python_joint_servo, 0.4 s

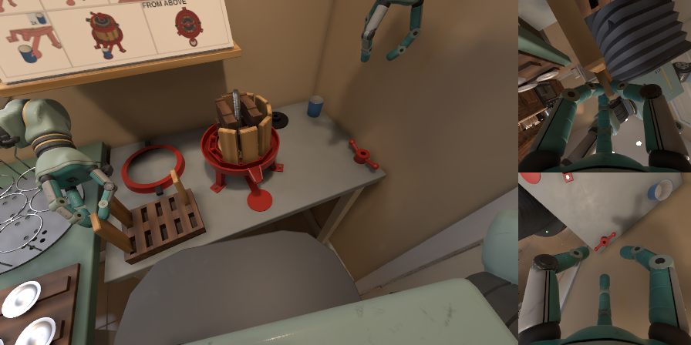R joints 132 39 -124 64 -103 124 -143, 546 -369 327, 0 1 -100, 47 -88 0, 53, tips 0 -34 146, 30 17 146, -30 17 147. L joints 91 53 -103 89 -85 141 -79, 333 257 162, -82 -40 -41, 43 -90 1, 4, tips 0 17 145, 5 -4 144, -5 -4 145. Torso joints 252. Base. Head -11 51. Camera 101 -16 521, 61 -12 -78, -19 -98 0
right.servo_j([2.304, 0.684, -2.159, 1.121, -1.795, 2.159, -2.499])
right.gripper.move(0.053)
right.move_thumb(0.000, -0.034, 0.146)
right.move_index(0.030, 0.017, 0.146)
right.move_middle(-0.030, 0.017, 0.147)
left.servo_j([1.596, 0.920, -1.793, 1.557, -1.483, 2.461, -1.375])
left.gripper.move(0.004)
left.move_thumb(0.000, 0.017, 0.145)
left.move_index(0.005, -0.004, 0.144)
left.move_middle(-0.005, -0.004, 0.145)
torso.move(0.252)
base.move(0.000, 0.000, 0.000)
head.move(-0.195, 0.891)

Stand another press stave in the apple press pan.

right.servo_j([2.303, 0.682, -2.159, 1.117, -1.794, 2.159, -2.502])
left.servo_j([1.495, 1.210, -1.493, 1.896, -0.998, 1.743, -0.466])
left.gripper.move(0.034)
left.move_thumb(0.000, -0.011, 0.126)
left.move_index(-0.027, 0.016, 0.111)
left.move_middle(0.029, 0.017, 0.110)
